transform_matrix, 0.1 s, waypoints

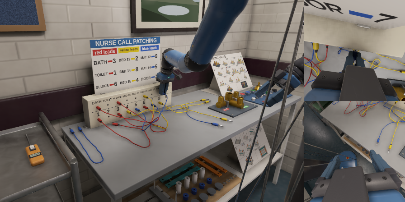R 284 33 992, -6 68 -73, 100 9 0, 94. L 604 465 894, 15 16 -98, 72 -69 0, 13. Base. Camera -560 359 1269, 93 14 -35, 15 -99 0
right matrix: -0.068 0.996 -0.062 0.284 0.728 0.092 0.680 0.033 0.682 0.001 -0.731 0.992; gripper: 0.094
left matrix: 0.677 0.720 0.150 0.604 0.703 -0.694 0.158 0.465 0.218 -0.001 -0.976 0.894; gripper: 0.013
base: 0.000 0.000 0.000

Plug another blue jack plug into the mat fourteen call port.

right matrix: -0.063 0.996 -0.064 0.285 0.730 0.090 0.678 0.034 0.681 -0.003 -0.732 0.993
left matrix: 0.678 0.715 0.168 0.618 0.695 -0.699 0.168 0.479 0.238 0.003 -0.971 0.894; gripper: 0.000
